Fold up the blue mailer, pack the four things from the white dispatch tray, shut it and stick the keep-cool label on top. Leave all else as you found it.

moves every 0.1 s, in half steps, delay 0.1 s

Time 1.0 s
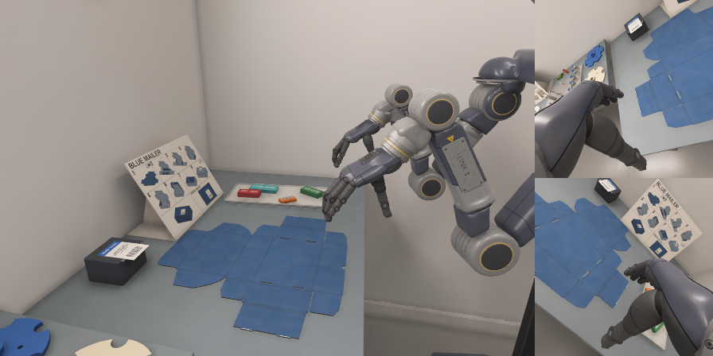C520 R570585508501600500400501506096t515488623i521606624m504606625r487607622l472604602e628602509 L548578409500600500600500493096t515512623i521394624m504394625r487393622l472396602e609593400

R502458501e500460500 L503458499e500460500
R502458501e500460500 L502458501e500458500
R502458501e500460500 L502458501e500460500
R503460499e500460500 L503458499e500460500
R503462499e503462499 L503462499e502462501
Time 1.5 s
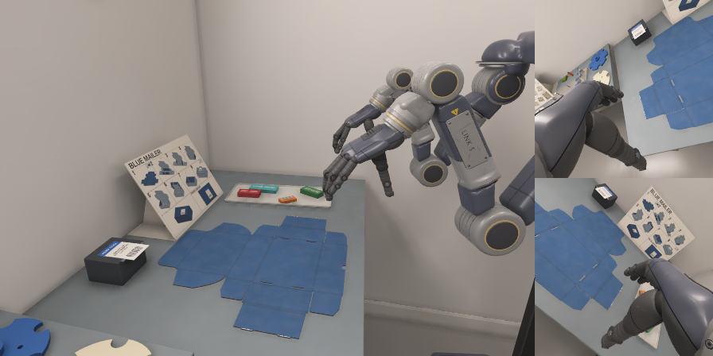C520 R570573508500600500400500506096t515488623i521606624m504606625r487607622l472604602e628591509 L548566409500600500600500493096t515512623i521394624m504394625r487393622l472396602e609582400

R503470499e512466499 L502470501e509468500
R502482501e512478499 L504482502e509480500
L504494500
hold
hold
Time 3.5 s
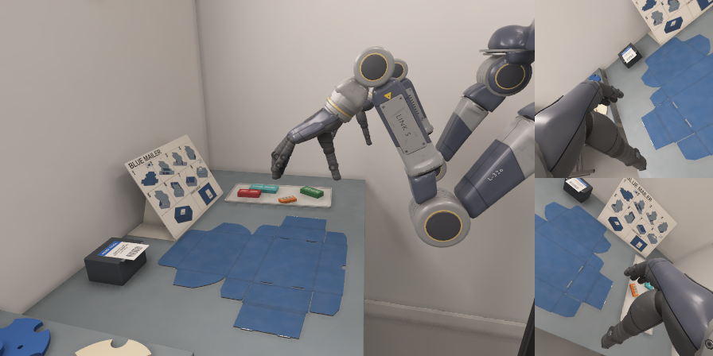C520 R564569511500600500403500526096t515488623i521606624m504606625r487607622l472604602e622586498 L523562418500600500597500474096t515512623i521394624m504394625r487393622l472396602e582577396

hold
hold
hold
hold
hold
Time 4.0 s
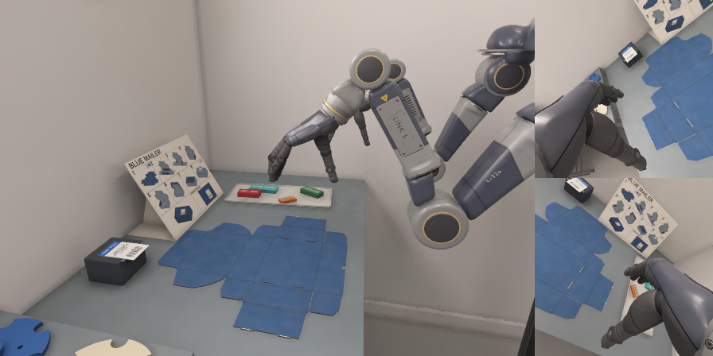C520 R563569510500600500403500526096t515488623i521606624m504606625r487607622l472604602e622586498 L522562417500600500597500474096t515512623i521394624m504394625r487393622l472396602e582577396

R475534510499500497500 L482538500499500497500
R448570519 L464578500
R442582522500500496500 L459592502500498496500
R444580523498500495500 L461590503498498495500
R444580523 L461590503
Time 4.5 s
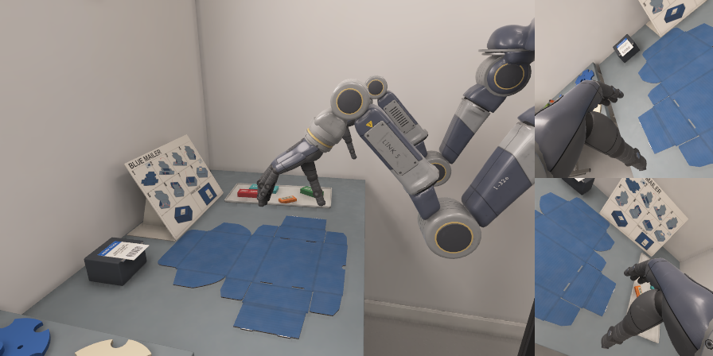C520 R551586515505600499403505526096t515488623i521606624m504606625r487607622l472604602e626588497 L513581417505600499597495475096t515512623i521394624m504394625r487393622l472396602e588582394

R445580521499502497500 L462590501499498497500
R445580521499502497500 L462590501500498496500
R442580522499500497500 L459590502499500497500
R442580522499500497500 L459590502499500497500
R444580523499502497500 L459590502497498496500
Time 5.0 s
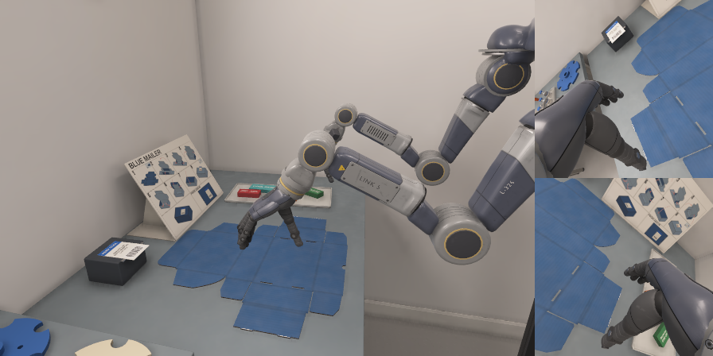C520 R535608521510599497404510526096t515488623i521606624m504606625r487607622l472604602e624587499 L502606418509600498596491475096t515512623i521394624m504394625r487393622l472396602e591584394

R443580525499502497500 L459590502499498497500
R444580523501500498500 L461588503499498497500
R445578521501500498500 L464586500499498497500
R453574519499500497500 L468582502499500497500
R470566512 L479570501
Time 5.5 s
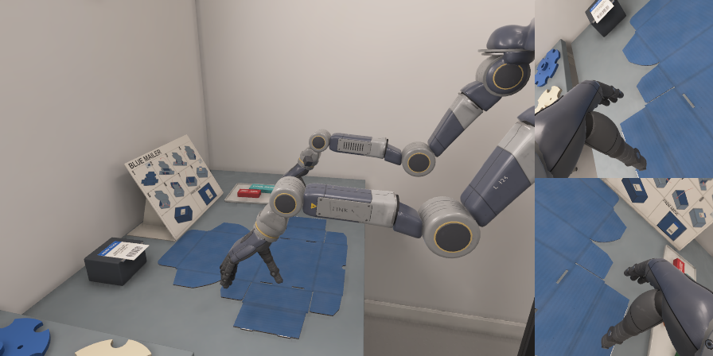C520 R520631527514599496405515526096t515488623i521606624m504606625r487607622l472604602e613580502 L491631418514599497596485476096t515512623i521394624m504394625r487393622l472396602e585580395

R486558506 L493558501
R497552501 L500552500
R503546499 L503546499
R503530499 L503526499
L502508501
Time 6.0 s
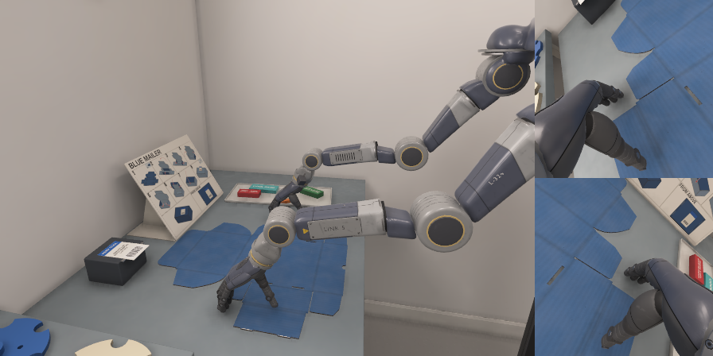C520 R518644528514599496405514526096t515488623i521606624m504606625r487607622l472604602e611577503 L490644419514599497596486476096t515512623i521394624m504394625r487393622l472396602e583578395

hold
hold
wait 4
R505496498 Lm500499500
hold
R503498499
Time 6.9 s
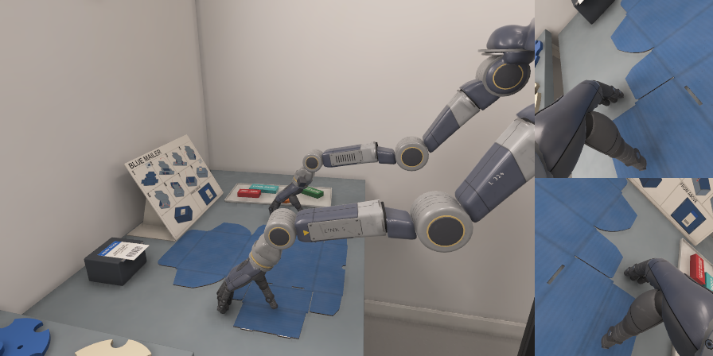C520 R519644528514599496405514526096t515488623i521606624m504606625r487607622l472604602e611578503 L490644419513599497596486476096t515512623i521394624m504394625r487393622l472396602e583579395

hold
R505498494 L510500503m501499500
R514500480 L524500510
R523500471 L535500515
R526500471 L537502516
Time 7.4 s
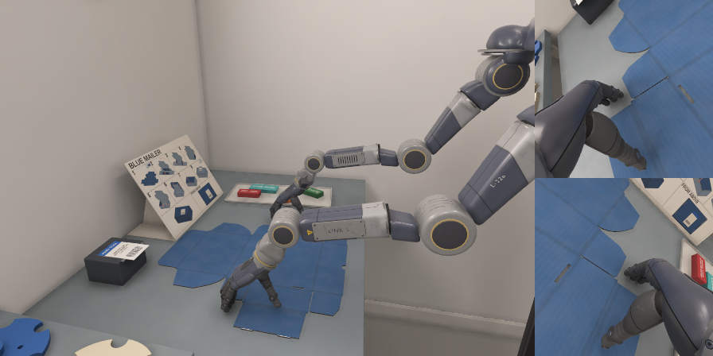C520 R520645525513599496405514526096t515488623i521606624m504606625r487607622l472604602e613579502 L493644420513599497596487476096t515512623i521394624m504392625r487393622l472396602e585580395

R533500474 L543502508
R549500478 L555502496m500502501
R563500482 L564502488
R568502485 L569502483
R568502485 L569502483m500504501
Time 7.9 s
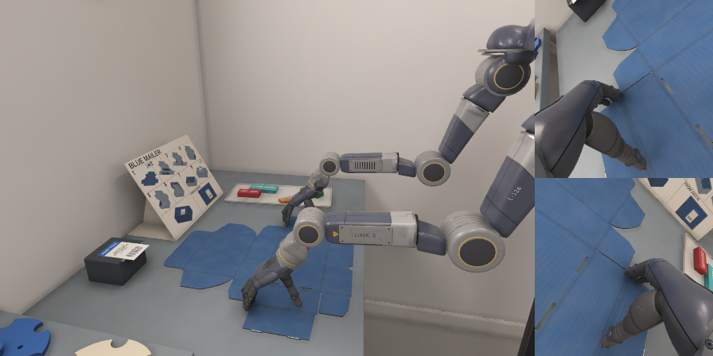C520 R534644518513599496404513526096t515488623i521606624m504608625r487607622l472604602e629590496 L508644419512599497596487476096t515512623i521394624m504391625r487393622l472396602e602590393

R566502484m500497501 L566502484
R565502486 L564502483
R565502486 L566502484m500504500
R566502484m500497501 L566502484
R566502484 L567502482m499503500
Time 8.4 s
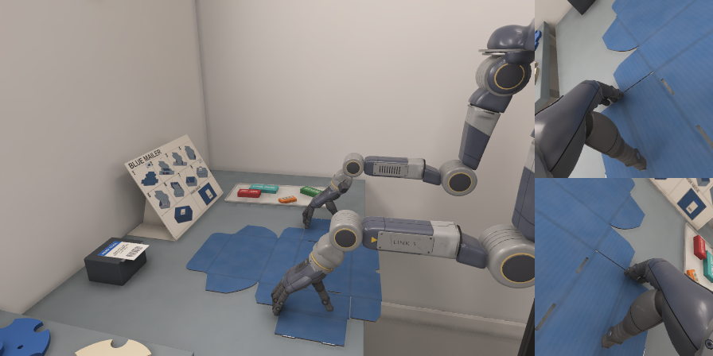C520 R551644514512599496404513526096t515488623i521606624m504607625r487607622l472604602e646595492 L526644415512599497596487476096t515512623i521394624m504394625r487393622l472396602e619595389

R566502484m500497500 L567502482
R565502486 L567502482
R547492495 L547494483m500502501
R513474509 L510476485
R495458515498490508500t500508501i500492501r500492500l500494503 L499468511500500500500m500500501
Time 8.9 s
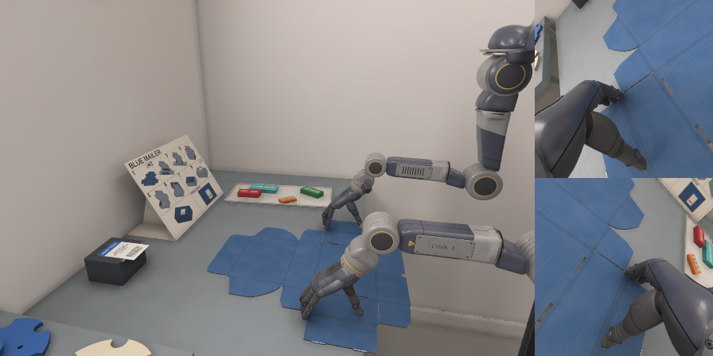C520 R564642512513599496404514526096t515488623i521606624m504604625r487607622l472604602e657596489 L538642411513599497596487476096t515512623i521394624m504396626r487393622l472396602e631596387

R497446514497472523500t500511501i500488501m500501500r500488500l500491505 L519476556502500505500m500498500
R510440512496460534500t500512501i500487501r500488500 L544486587502500510500
R514438512496456538500t500513500i500488500r500488500l501494503 L554488594503500513500
R513440513496454538500t500513500i500488500r500488500l501492503 L554488594503502513500
R509442513496454538500t500512500i500489500r500488500l501490502 L549490594504502511500
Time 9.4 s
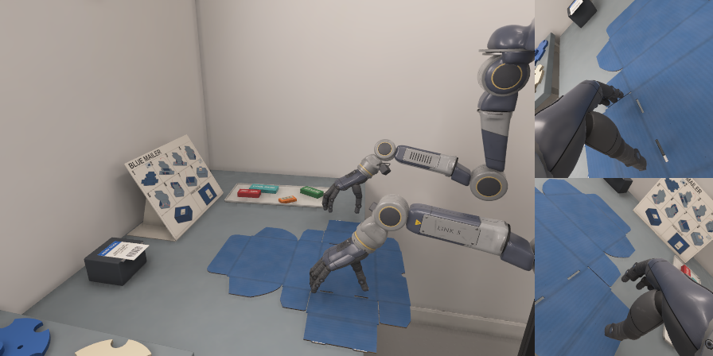C520 R565626515485599493402484491075t515506624i521587626m504605625r488589622l472593608e662596486 L548637432504600498597496476096t515512623i521394624m504394626r487393622l472396602e637596384

R507444513496454538500t500509500i500497500m500494500r500501500l500498501 L546490595504502511500
R507444513496454538500t500503500i500498500m500497500r500498500l500497500 L547490593504502511500
R506456510496466530500t500501500i500499500m500489500r500497500l500496500 L538492571503500508500
R504478504498484513500i500498500m500488500r500495500 L520496532502500505500
Rm500488500r500497500
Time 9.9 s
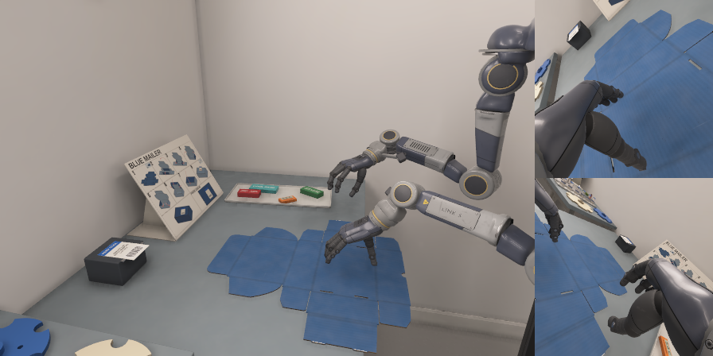C520 R565614518462591482418458461060t515513624i521581626m504595625r488582622l473584609e657596488 L558635452495600501597505475096t515512623i521394624m504394626r487393622l472396602e634596383

Rm500488500
R499498497500500500500t500504500i500497500m500499500
Rt501519497i500489499m500497500
Rt500499500i500500499m500495500
R501500498t500495500i500503500m500495500
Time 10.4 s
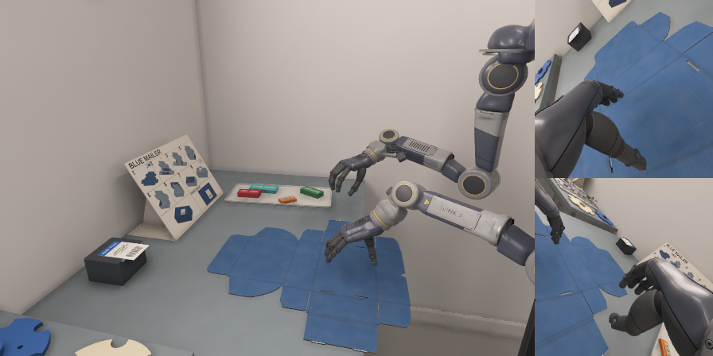C520 R565613518462591482418458461041t516524623i521574625m504585625r488581622l473583609e657596488 L558636452495600501597505475096t515512623i521394624m504394626r487393622l472396602e634596383

Rm500495500
L504498497
R501500498
hold
B499500500
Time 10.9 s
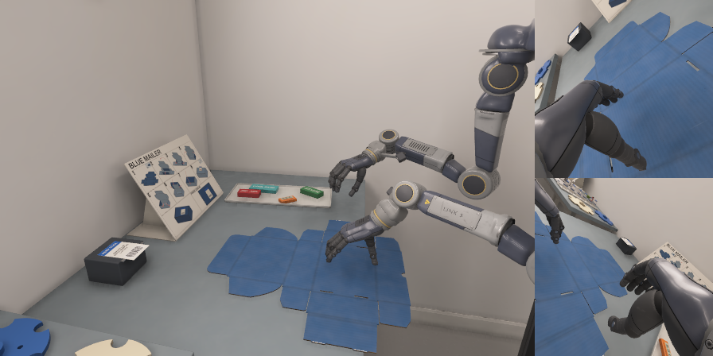C520 R565614518462591482418458461052t515513624i521580625m504581625r488581622l473583609e657596488 L558635452495600501597505475096t515512623i521394624m504394626r487393622l472396602e635596383

B491499502
B478496504
B470495505
L512494499 B472495504
L504496500500500500500 B484497503
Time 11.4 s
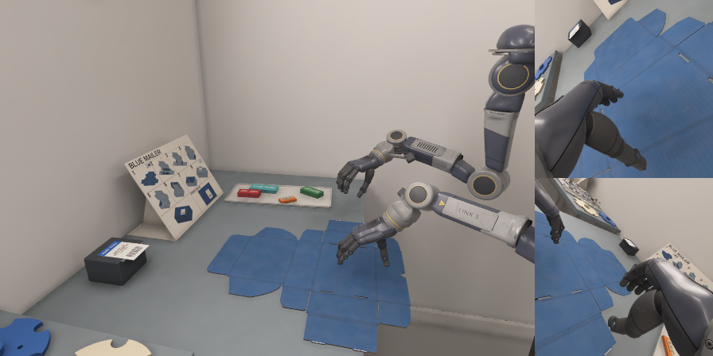C520 R576613515462590481419457460052t515513624i521580625m504581625r488581622l473583609e667596487 L570635449495600501597505476096t515512623i521394624m504394626r487393622l472396602e647596381

hold
hold
hold
hold
hold
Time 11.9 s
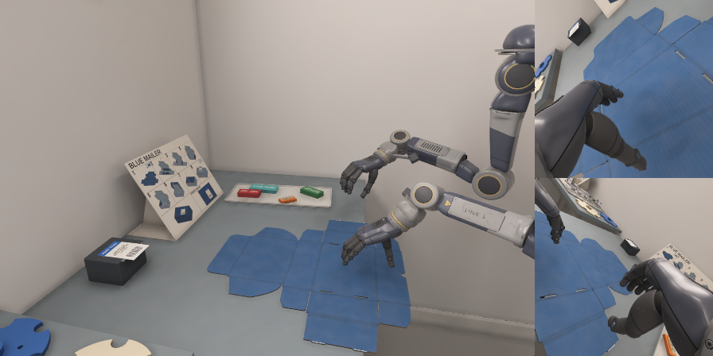C520 R574614515463591481419458460052t515513624i521580625m504581625r488581622l473583609e667596487 L568636449496600501597504476096t515512623i521394624m504394626r487393622l472396602e647596382

L513496497
hold
hold
hold
R496498498504486515500 L463508506
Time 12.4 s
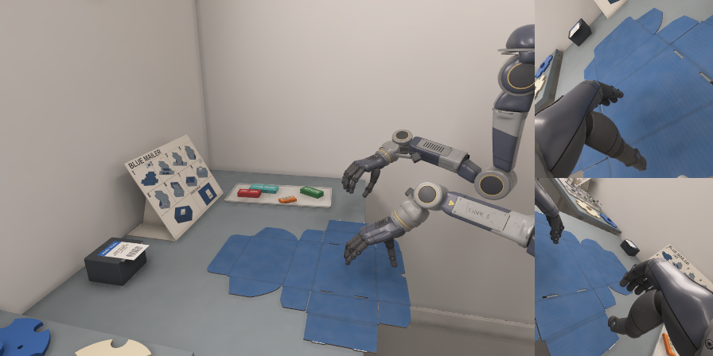C520 R575614515462591481419458460052t515513624i521580625m504581625r488581622l473583609e668596487 L569636449496600501597504476096t515512623i521394624m504394626r487393622l472396602e647596382

R496496498508474529500 L432514515500502500500
R491498500508470533500 L437522513
R489500499508468533500 L460532509502502501500
R491498500508468533500 L483538503
R492496498507468535500 L498538499500500504500
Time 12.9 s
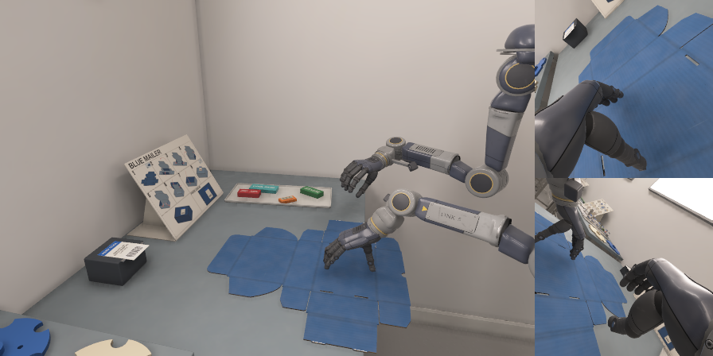C520 R572613515443578474449442437052t515513624i521580625m504581625r488581622l473583609e662595491 L556643452496600501597504475096t515512623i521394624m504394626r487393622l472396602e638596387

R494498499508468533500 L506520496504500520500
R495498502508468533500 L512500495509500536500
R496498503508468533500 L517496493512500544500
R495498502508470533500 L517500493511500546500t500498501
R487500498507472530500 L516502495511500546500
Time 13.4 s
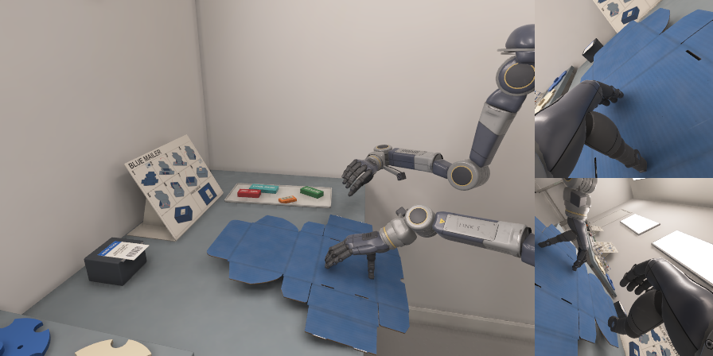C520 R570612515430559460491437423052t515513624i521580625m504581625r488581622l473583609e651593500 L557643452467594508591534476096t515514622i521394624m504394626r487393622l472396602e649596381

R478500496506472528500 L516504495512500544500t500497501
R461504494505478521500 L514508494510500543500
R441508488504488511500 L513510493511500546500t501496501m501500500
R435522487503496504500 L509512496509500536500m501501500
R441542493 L501514498506502519500
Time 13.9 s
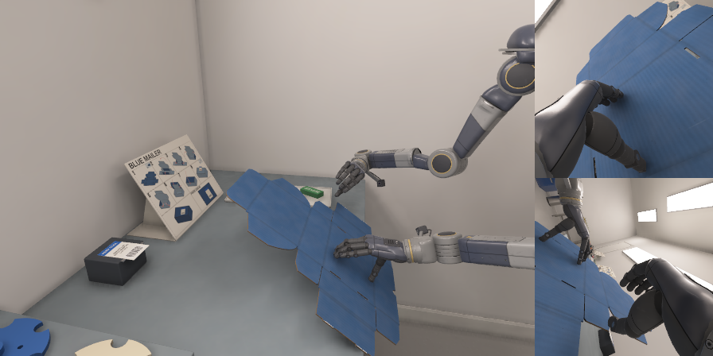C520 R558614513429549450514440421052t515513624i521580625m504581625r488581622l473583609e638586509 L561640451436575516573566481096t514513622i521394624m504392625r487393622l472396602e655595377

R447552494 Lt502497501
R460540478 Lt503496502
R476518459 Lm501503500
R499490457504504497500 Lt504495502
R520468470506506496500
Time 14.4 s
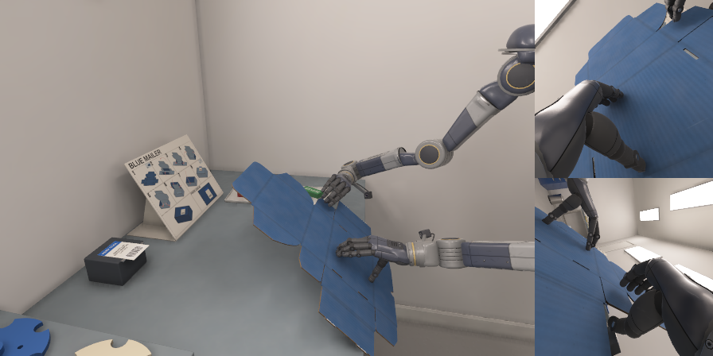C520 R549620506428550452513441420052t515513624i521580625m504581625r488581622l473583609e634584509 L561640452435574518572567481096t513513622i521394624m504392624r487393622l472396602e655595377

R529460474509508496500 Lm501503501
R525460463513512493500 Lt505495502
R520460452518516491500 Lm501504502
R513462439521520488500t500502500i500499500m500498500r500494500l500494500
R503470423527524487500t500509500i500496500 Lt505495502m501504502
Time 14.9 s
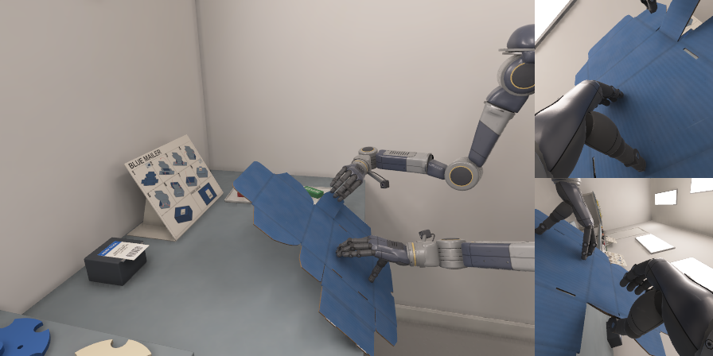C520 R556610495428563470497454411053t515512624i521580625m504580625r488580622l473582609e652594494 L561640451435574518571568481096t514513623i521394624m504392625r487393622l472396602e655595377

R488484413526524488500t501519498i500491499m500495499 Lt505495502m501505501
R471502416517518493500t503530494i500486498m500493498l500498500 Lt505495502
R458524428t502526493i500488497 Lt505495502
R448544447496498503500t501511497i500496499m500498499
R451548469493494505500t498484505i500505502m500498502r500497500l500497500 Lt506495502
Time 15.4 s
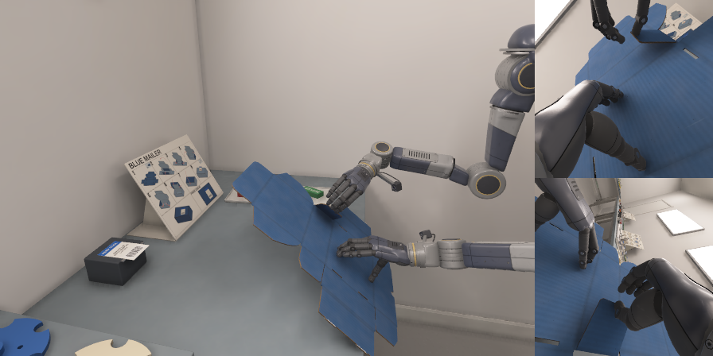C520 R548613475429569487483465408013t517541618i521565623m504573624r488575622l473577609e658595489 L561640451435574518571567481096t514512623i521394624m505395626r487393622l472396602e655595377

R470528487t498477507m500499502
R497500505503502499500t499486504i500500501m500497501r500495500l500495500
R526474524512510495500t500498501i500497500m500495500r500495500l500495500 Lt506495502m500501500
R538464535517514488500t501510498m500498499r500494500l500494500
R529472535515510479500t502522494i500492498m500496498 Lm499501500
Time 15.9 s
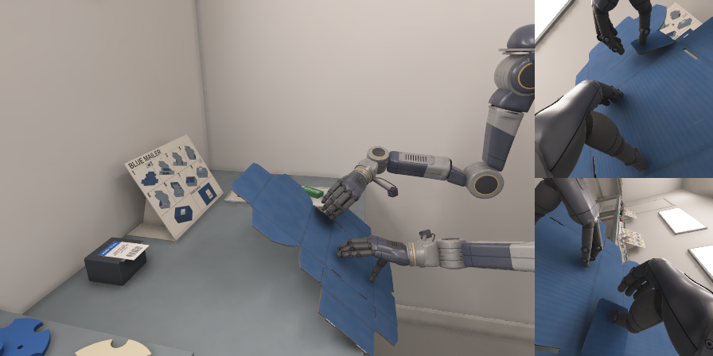C520 R550612478431572494478471407028t515526624i521568625m504569625r488568622l473570609e660595489 L561640451435574518571567481096t514512623i521394624m505395625r487393622l472396602e655594377

R513486531510504467500t503533488i499485496m500493498r500496500l500497500 Lm499501500
R499494524505500458500t503527489i499486496m500493498l500498500 Lt507496501m499501500
R493500519501498453500t502517493i500490497m500494499r500497500l500497500
R492502516499496453500t501506498i500493498m500496499r500496500l500496500
R492506516499496453500t500502501i500494499m500497500r500496499l500496500 Lt507495502m500499500
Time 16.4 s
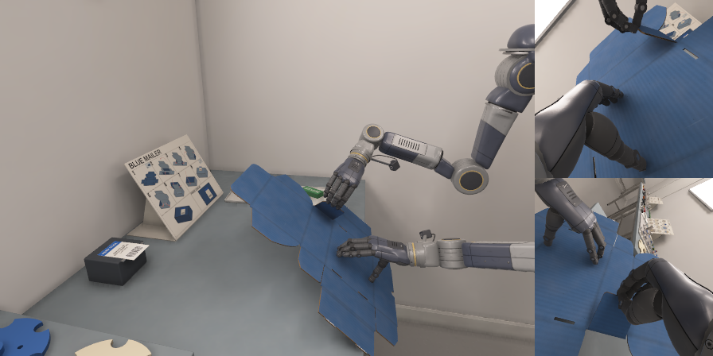C520 R553610484462593497470485406000t517551617i521559623m504563623r487564622l472565609e644591493 L561640451435574518572567480096t515513623i521394624m504395625r487393622l472396602e655594376

R493508519501496453500t501503499i500493498m500496499r500496499l500496500
R493508519501494453500t501506498i500492498m500495499r500496499
R491508518499494453500t501508497i500490497m500494499l500498500 Lm500499500
R492510516499496453500t501509496r500497499
R492510516501496453500t502510495i499489496m501494499r500497499l500498500 Lt507494502
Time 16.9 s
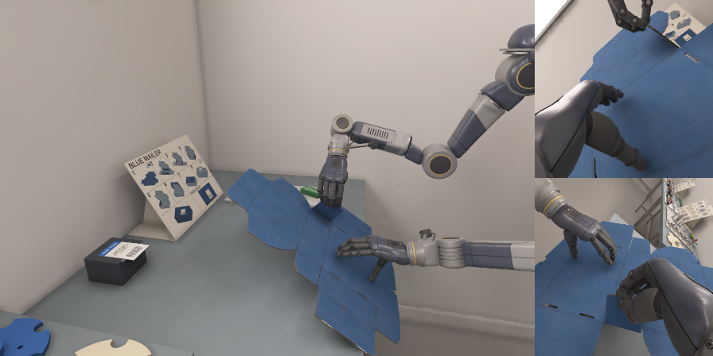C520 R553611488506600496471498404000t516551618i522559624m504561624r487560621l472561609e624580499 L561640451436575518572567480096t515513623i521394624m504394625r487393622l472396602e655594376

R494510513500496460500t502512494i499488495m501494498l500498500
R496510507t502512494i499487495m501493498l500498500
R498510504501498494500t502513493i499486495
Rt502514492m500493497l500499500
R499508502500500500500t502516492i498485494m500492497r501498500l500499500 Lt508493502
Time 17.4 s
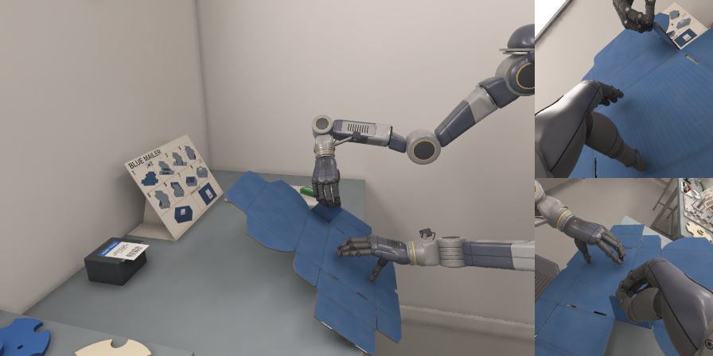C520 R553611490524597497473503404000t517552618i522558624m504560624r487558621l472559609e616572501 L561640451436575518572566480096t515513623i521394624m504394625r487393622l472396602e656594376

R499504502t501510495i499491496m500495498r500499500
R497494505496498503500t500502499i500499499m500499500r500499500l500501500
R496484507494494504500t500498500i501501500m500501500r500501500l500502500
R496478509491494504500t500497500i500502500m500503500r500503500l500504500 L490518502
R496476509491496504500t500496501i500503500m501504500r500504500l500505500 Lt507493502
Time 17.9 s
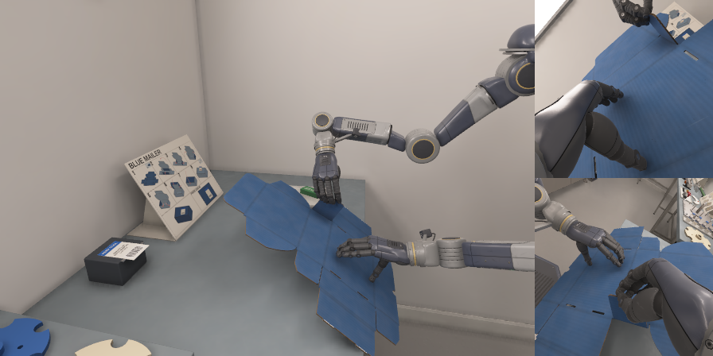C520 R553607491522597494476499403000t517551618i523560625m504562625r487560621l472560609e616571502 L561640451436575518572566480096t515513623i521394624m504394625r487393622l472396602e655594376

R496474509493496505500t499489502i500506500m501507500r500507500l500508500
R496474509494494504500t498475505i500515501m500514501r500510500l499516500
R496474507494494504500t498473505i499514501m499513501r500515500l499516500
R496478507494494504500t499478503m499509500l501512500
Rt500487502i499504500
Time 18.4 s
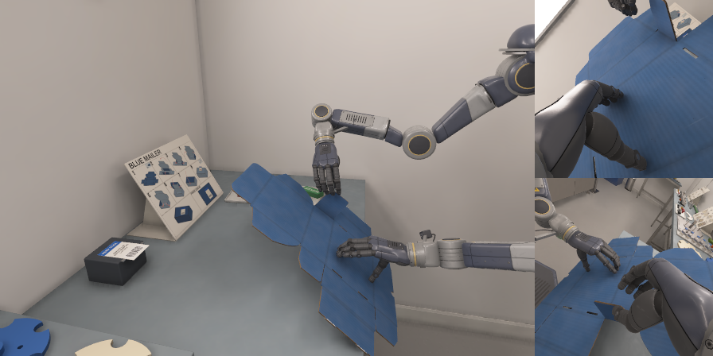C520 R553600493519598489481492402038t515523624i522576626m504577626r487576621l471579609e614569504 L561640451435574518572567480096t515512623i521394624m504393625r487393622l472396602e655594376

R497498501
hold
R497502501t500499500i500501500 Lt508493502
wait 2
R496504503t500499500 Lt508494501
R496506503 Lt507495501
R496504503 Lt507496501
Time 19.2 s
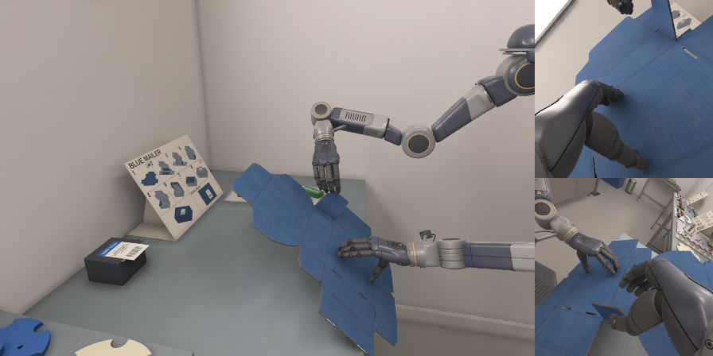C520 R552599493519598488481492402046t515516625i521578626m504578625r487578621l473580609e614568504 L561640451435574518571567480096t515512623i521394624m504393625r487393622l472396602e655594376

Lt507496501
hold
Lm501500501
hold
Lm501501501
hold
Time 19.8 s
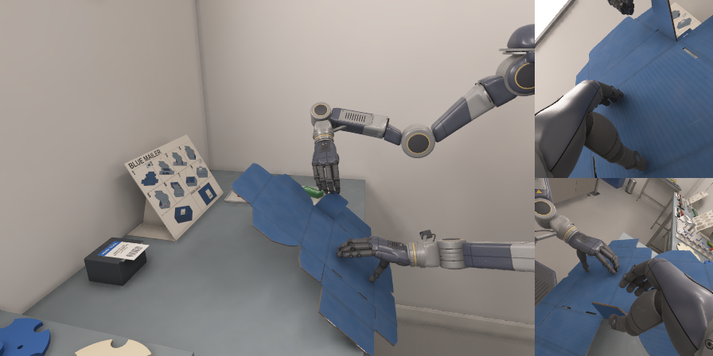C520 R552600493519598488481492402047t515516625i521578626m504578625r487578621l473580609e614568504 L561640451435574518572567480096t515512623i521394624m504393625r487393622l472396602e655594376

hold
Lm500501500
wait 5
Lt506496500
hold
hold
Lt504496501m500502501
L488512501502498505500t503495501
Lt504496501
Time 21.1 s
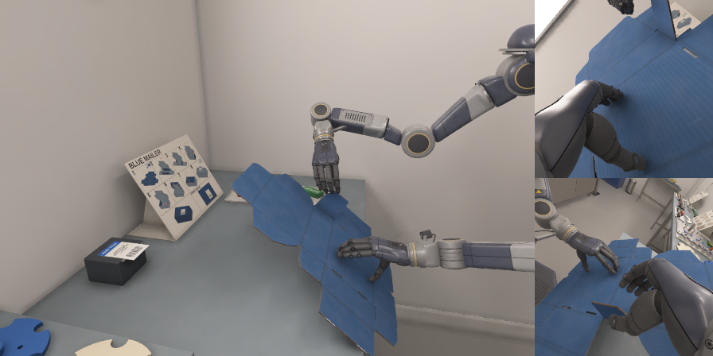C520 R552600493519598488481492402047t515516625i521578626m504578625r487578621l473580609e614568505 L561640451435574517572567480096t514512622i521394624m504393625r487393622l472396602e655594376

Lt505495501
R501518498 Lt504495501m501503500
R507544495t500501500i500499500l500501500
R508560493t500505500i500495500m500495500r500495500l500496500
R507558495l500496500
